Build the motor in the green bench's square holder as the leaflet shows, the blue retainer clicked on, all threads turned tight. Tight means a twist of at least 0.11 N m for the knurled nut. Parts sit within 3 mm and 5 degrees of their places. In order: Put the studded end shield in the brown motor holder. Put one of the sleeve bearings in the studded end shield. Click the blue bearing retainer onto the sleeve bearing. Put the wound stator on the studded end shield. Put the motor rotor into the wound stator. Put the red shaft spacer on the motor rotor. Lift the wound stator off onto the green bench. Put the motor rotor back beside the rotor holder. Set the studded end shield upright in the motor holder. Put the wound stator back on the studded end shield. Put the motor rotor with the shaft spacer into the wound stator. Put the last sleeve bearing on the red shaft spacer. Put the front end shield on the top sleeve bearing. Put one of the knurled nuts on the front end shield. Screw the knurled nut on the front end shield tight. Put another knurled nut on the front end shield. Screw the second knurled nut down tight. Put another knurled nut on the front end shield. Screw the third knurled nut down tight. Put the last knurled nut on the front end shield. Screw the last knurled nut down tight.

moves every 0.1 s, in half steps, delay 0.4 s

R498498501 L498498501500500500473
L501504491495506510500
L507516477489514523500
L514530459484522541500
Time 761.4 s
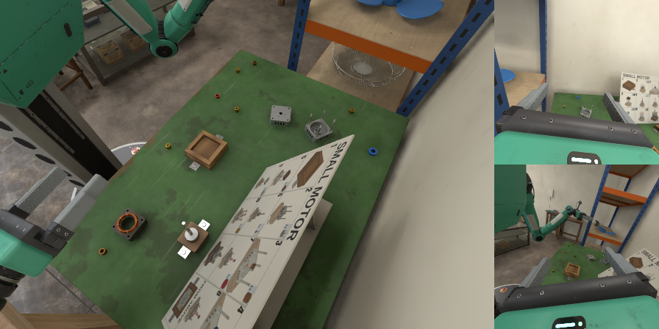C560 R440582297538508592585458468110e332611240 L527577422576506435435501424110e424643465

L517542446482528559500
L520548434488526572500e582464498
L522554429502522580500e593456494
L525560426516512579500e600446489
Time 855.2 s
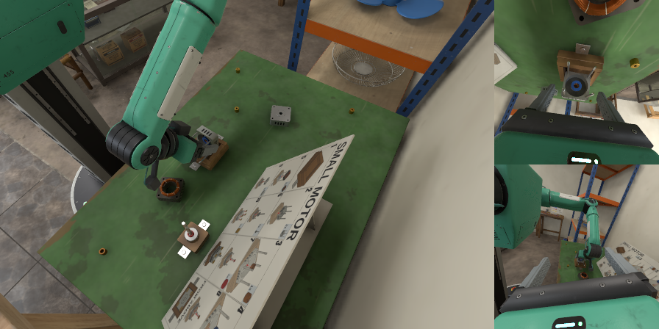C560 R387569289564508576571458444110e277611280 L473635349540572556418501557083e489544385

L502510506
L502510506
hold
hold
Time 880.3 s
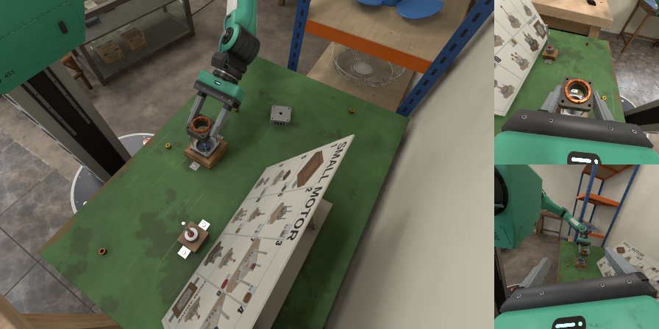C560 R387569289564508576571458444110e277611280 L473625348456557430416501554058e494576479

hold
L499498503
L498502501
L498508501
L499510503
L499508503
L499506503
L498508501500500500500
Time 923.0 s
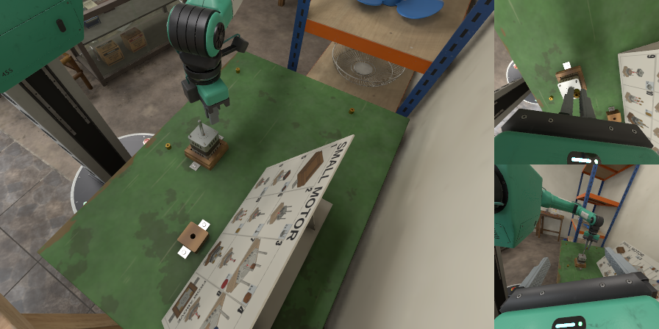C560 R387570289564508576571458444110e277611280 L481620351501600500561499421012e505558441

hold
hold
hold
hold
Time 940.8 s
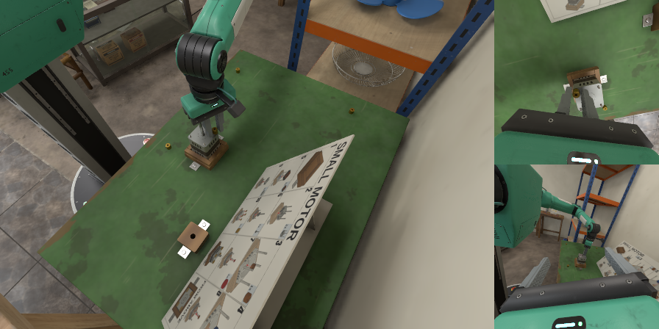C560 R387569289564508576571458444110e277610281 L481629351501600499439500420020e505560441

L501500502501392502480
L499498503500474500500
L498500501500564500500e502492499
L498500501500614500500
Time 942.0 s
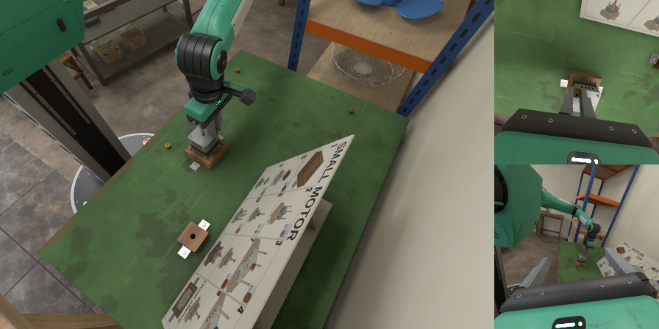C560 R387569289564508576571458444110e277610281 L481629351501600499430500428013e505559441

L499500503499624498500e501486496
L498498501500626500500
L498498501499626498500
L498498501499624498500
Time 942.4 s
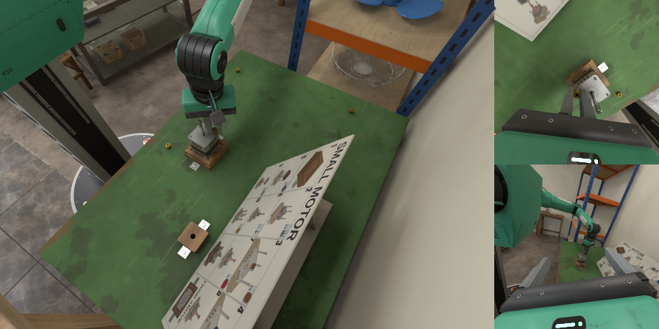C560 R387569289564508576571458444110e276610281 L481629351502600499400502510013e505557440

L498500501499624498500
L498498501499624498500e500488494
L498498501499626498500
L498498501500626500500
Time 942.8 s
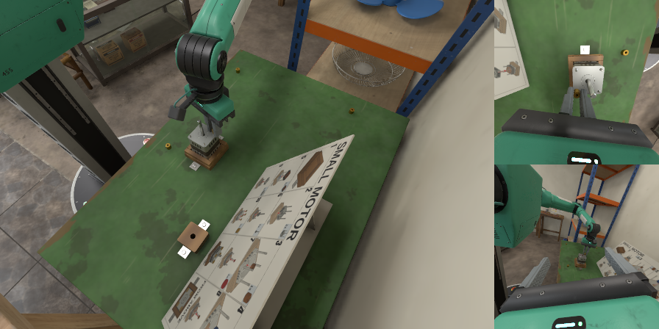C560 R387569289564508576571458444110e277610281 L481629351501600499455502589013e505555440

L498498501500626500500
L498498501499624498500e502488493
L498498501499624498500
L498498501499624498500
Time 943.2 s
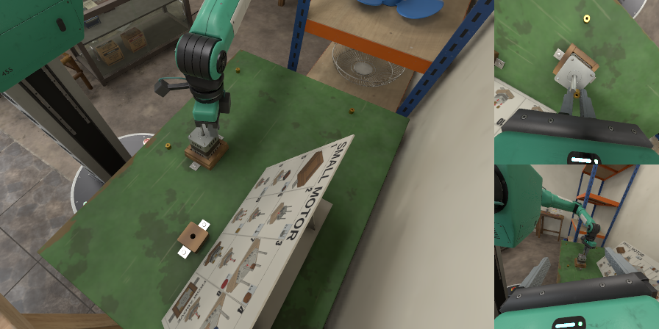C560 R387569289564508576571458444110e276610281 L481629351501600499542500591013e505553439

L498498501499618498500
L498498501499576498500
L498498501500530500500
hold
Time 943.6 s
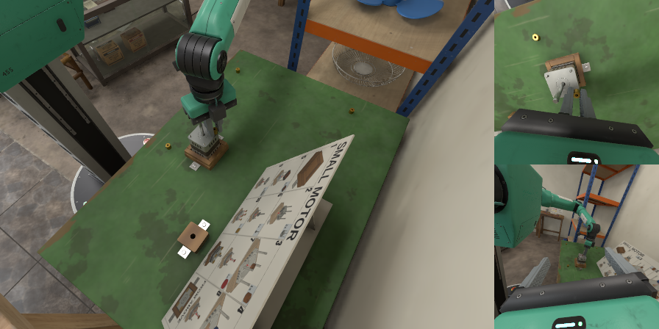C560 R387569289564508576571458444110e276610281 L481629351501600499594499535013e505551439

hold
L498498501500448500510e501500496
L498498501500398500507
L498498501498376501500
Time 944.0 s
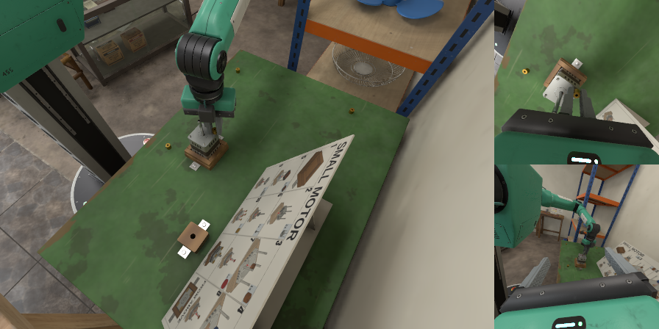C560 R387569289564508576571458444110e276610281 L481629351501600499599499490013e505551439

L499500503498376501500e501506502
L501498502498376501500
L501498502499374503500
L499498503499374503500
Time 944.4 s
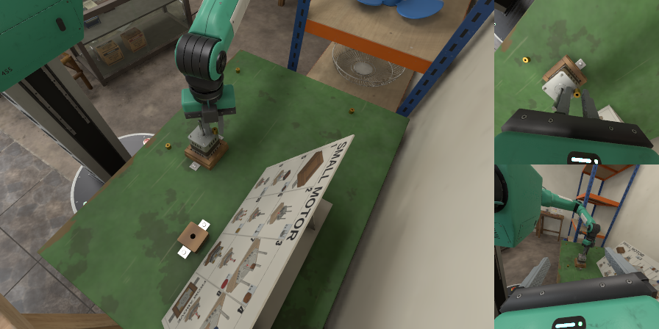C560 R387569289564508576571458444110e276610281 L481629351502600499594499535020e505551439

L499500504501374502500
L501498502500376500500e501506502
L501498502500376500500
L499498503498376501500
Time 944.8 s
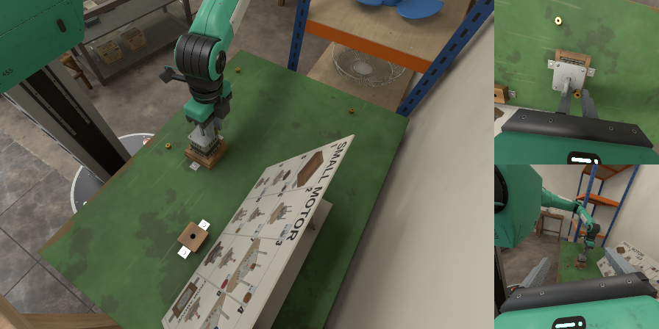C560 R387569289564508576571458444110e277610281 L481629351501600499520501598020e505553439

L499500503498376501500e499512504
L499500503498376501500
L499498503500374500500
L499500503501374502500e500510500
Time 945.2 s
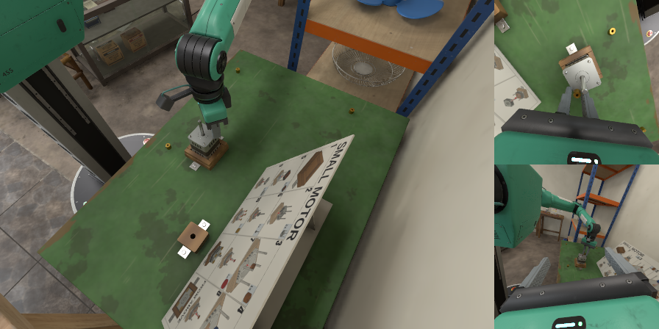C560 R387569289564508576571458444110e277610281 L481629351502600499445501584020e505555440

L501498502498376501500
L501498502498376501500
L499498503500376500500
L499500503501374502500e499510498
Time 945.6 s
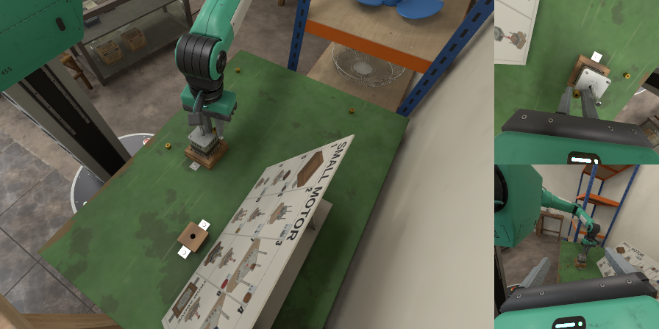C560 R387569289564508576571458444110e276610281 L481629351502600499400502509020e505558440

L499498503500374500500
L499498503500376500500
L499498503498376501500
L499500503498376501500e499512503
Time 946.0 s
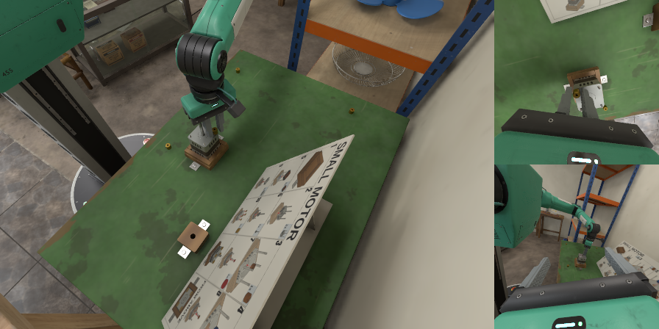C560 R387569289564508576571458444110e277610281 L481629351501600499430500428020e505560441

L499500503500376500500
L499498503500374500500
L499498503499382503500
L499500503499426503500
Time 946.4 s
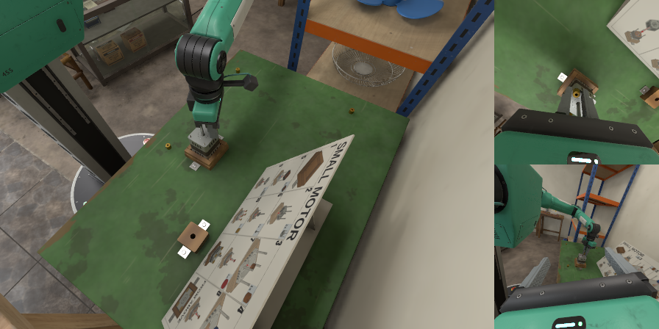C560 R387569289564508576571458444110e277610281 L481629351501600499524498403020e504563441

L501498502500470500500
hold
hold
L499500503500552500480e502490499
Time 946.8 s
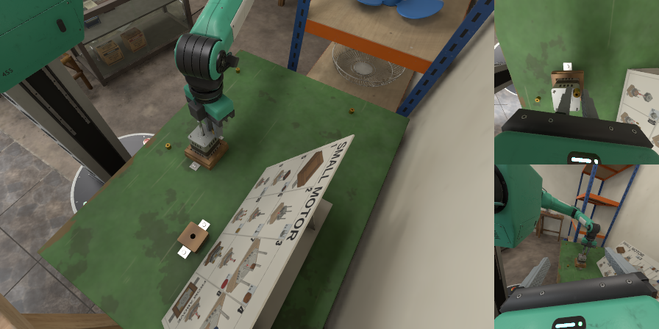C560 R387569289564508576571458444110e277610281 L481629351501600499583498444020e504566442

L499500503500602500500
L499498503499624498500
L499498503499624498500e502480493
L501498502499624498500
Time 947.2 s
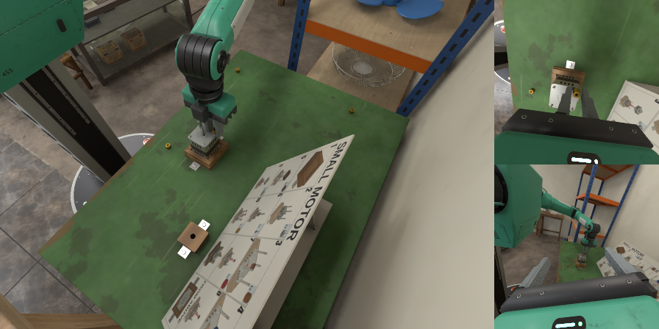C560 R387569289564508576571458444110e277610281 L481629351501600499584498446016e504565442

L501498502499624498500
L501498502499624498500
L500498500499626498500
L498498501500626500500e501482491
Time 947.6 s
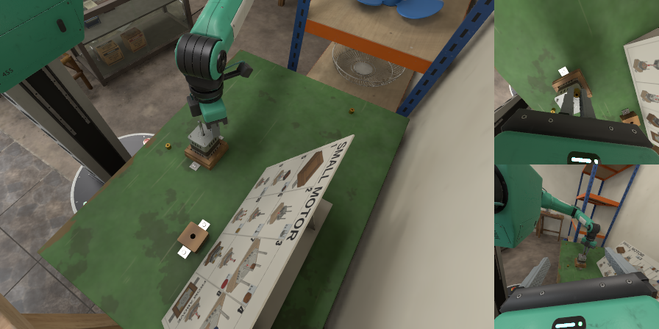C560 R387569289564508576571458444110e277610281 L481629351501600499513499401013e505562441

L498498501500624500500
L498498501499624498500
L498498501499626498500
L498498501499626498500e501488496
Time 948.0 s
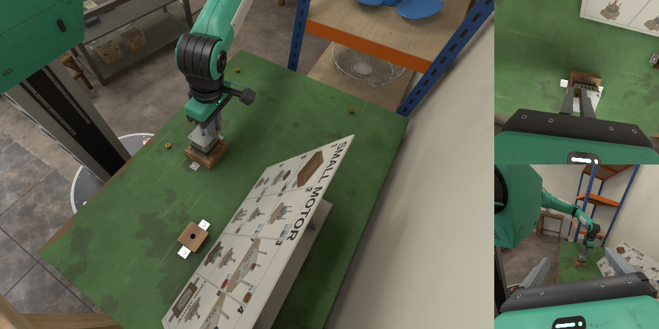C560 R387569289564508576571458444110e277610281 L481629351501600499430500428012e505559441

L498498501500626500500
L498498501500624500500
L498498501499620498500e500490494
L498498501499598498500
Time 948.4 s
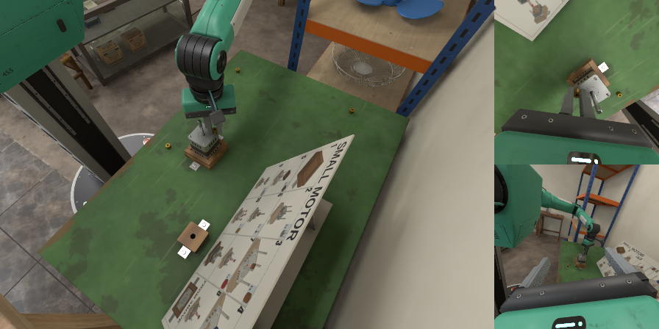C560 R387569289564508576571458444110e277610281 L481629351502600499401502510012e505557440

L498498501500574500500
L498498501500560500500
L498498501500556500500
L498498501500556500500
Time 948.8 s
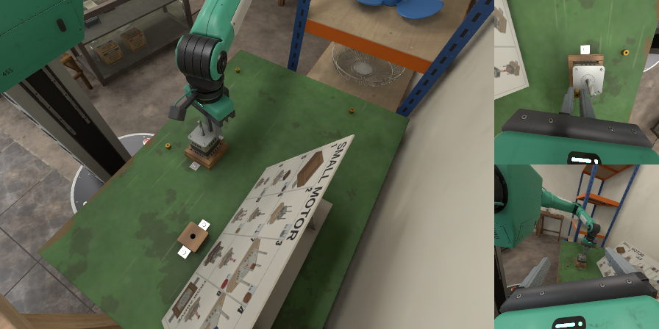C560 R387569289564508576571458444110e277610281 L481629351502600499443502582012e505555439

L498498501498556501500e500494500
L498498501498556501500
L498498501499558498500
L498498501499558498500
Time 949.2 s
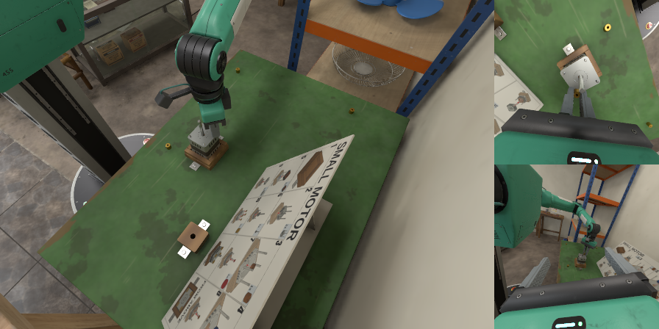C560 R387569289564508576571458444110e277610281 L481629351501600499483501599012e505554439

L498498501500554500500
L498498501500542500500
L499498503500482500500
hold
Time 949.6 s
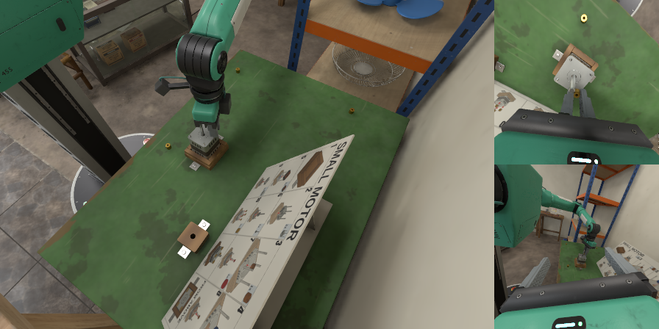C560 R387569289564508576571458444110e276610281 L481629351502600499524500597012e505553439

hold
hold
hold
L500498500499532498500
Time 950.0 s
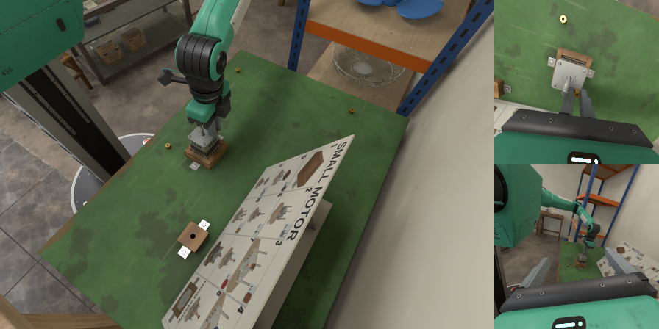C560 R387569289564508576571458444110e276610281 L481629351502600500532500595012e505553439

L500498500499562498500
L498498501500552500500
hold
hold
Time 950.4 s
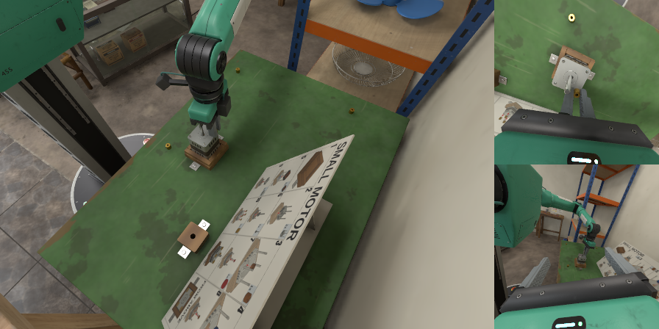C560 R387569289564508576571458444110e276610281 L481630351502600499545499590012e505553439

hold
L499498503500502500510
L499498503500502500508
hold
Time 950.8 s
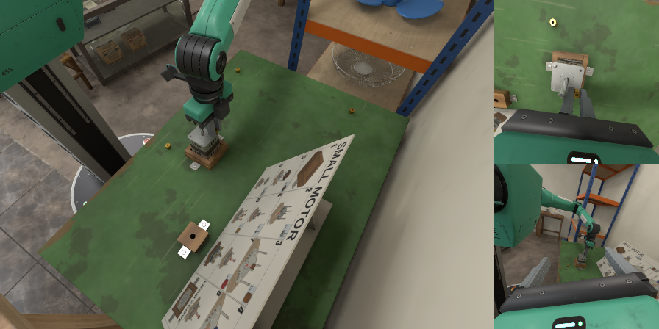C560 R387569289564508576571458444110e276610281 L481630351502600500558499581012e505553439

hold
hold
hold
L499474503e501482502
Re499494498 L499448503e499468504
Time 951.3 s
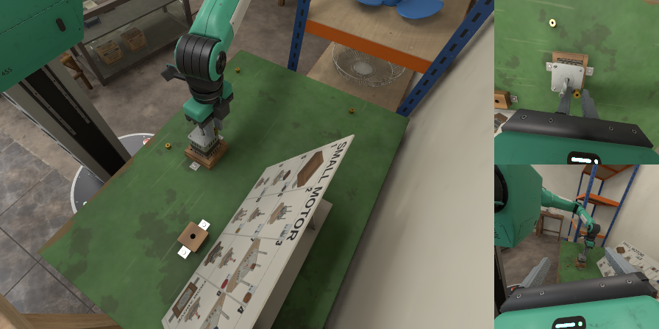C560 R387569289564508576571458444110e276610281 L481629351502600500559499581020e505553439

L501426502
L499422503500496500500
L500428506498480501500
L500444513498462501500
L502470525497434503500
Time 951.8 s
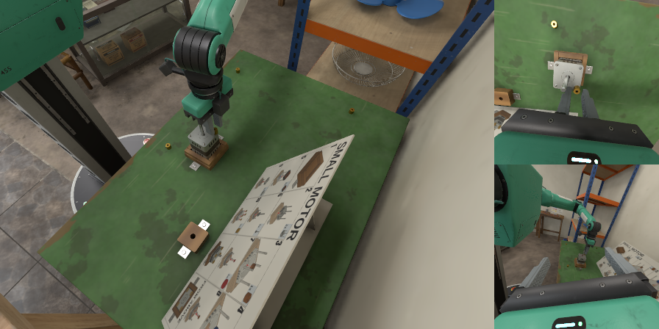C560 R387570289564508576571458444110e276609281 L481621351502600499559499581020e505548440

L503490535497412503514e496492539
L507508551495400504500
L506512561496400506500
L507518570494398508500
